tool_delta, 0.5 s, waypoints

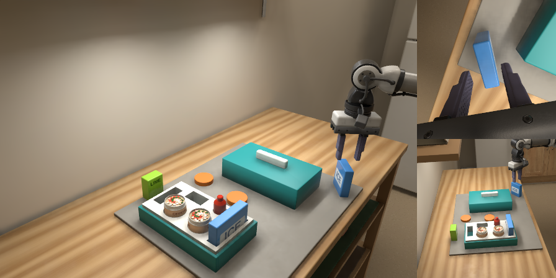R 387 428 795, 0 100 0, -100 0 7, 39. Base. Camera 1413, 0 43 90, 100 -1 0

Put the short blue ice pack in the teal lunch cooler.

R500501541 B500500500
